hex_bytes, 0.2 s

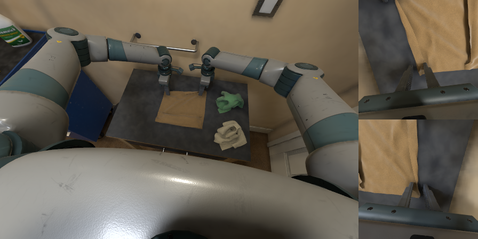R 139 698 516, -4 100 1, 19 0 98, 33. L -68 697 518, 3 100 0, -18 0 -98, 34. Base. Camera 1471, 0 91 41, 100 0 0

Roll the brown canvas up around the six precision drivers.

7FD7ED7F9800800800C6F7FF8147F07F57F9800C34800800800
